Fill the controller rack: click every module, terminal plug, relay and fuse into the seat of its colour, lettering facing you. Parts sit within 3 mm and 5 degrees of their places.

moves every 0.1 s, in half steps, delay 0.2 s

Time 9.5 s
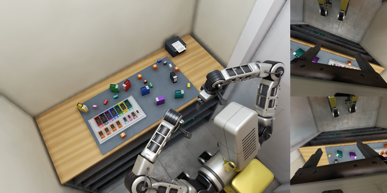C561 R559751375500600500423500436110e627709392 L512760334500600500424500436110e476718273

hold
R500502500 L500498500
Re501494503 L500490500e500490500
Re501486505 L500480500e500480500
Re502478508 L500472500e500472500
Re502476508 L500468500e500468500
Re501474510 L500466500e500464500
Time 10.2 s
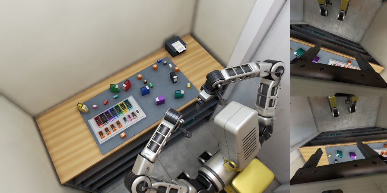C561 R559751374500600500424500436110e627708393 L512758334500600500424500436110e476716273

Re501474510 L500466500e500464500
R500500500e500476507 L500470500e500468500
Re500482504 L500476500e500476500
R500498500e500488504 L500484500e500484500
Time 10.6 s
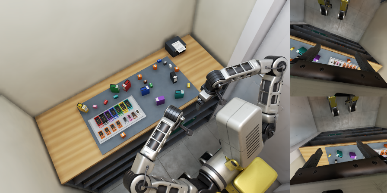C561 R559751375500600500423500436110e628702395 L512750334500600500424500436110e476709273

Re501494503
hold
R500500500
hold
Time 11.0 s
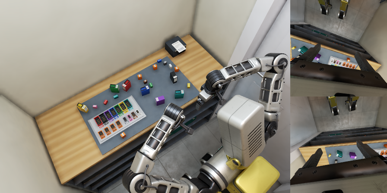C561 R559751374500600500423500436110e628699396 L512747334500600500424500436110e476705273

hold
B500500503
B500500512
B500500525
R498500499 B500500538
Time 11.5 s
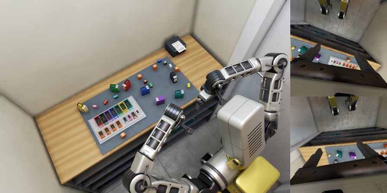C561 R558751374500600500424500435110e627699396 L512747334500600500424500435110e476705273

L498500499 B500500550
R498500499 B500500560
L499500497 B500500568
B500500573
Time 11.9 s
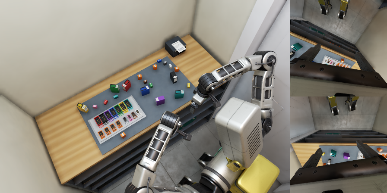C561 R548751370500600500432500426110e616699399 L507747324500600500433500426110e479705262

B500500576
B500500576
B500500574
B500500570
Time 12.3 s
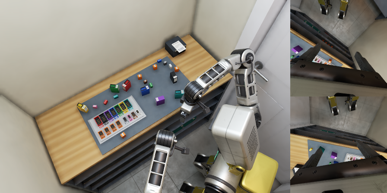C561 R533751360500600500450500413110e593699403 L503747306500600500450500413110e488705239

B500500564
B500500554
B500500543
B500500531
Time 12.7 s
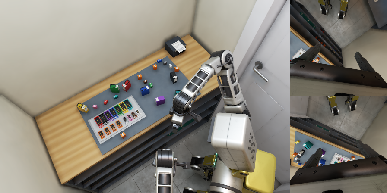C561 R520751347500600500469500405110e570699402 L502747289500600500469500405110e502705219

L499500502 B500500519
B502500507
R501500503 L501500503 B511500500
B524500499
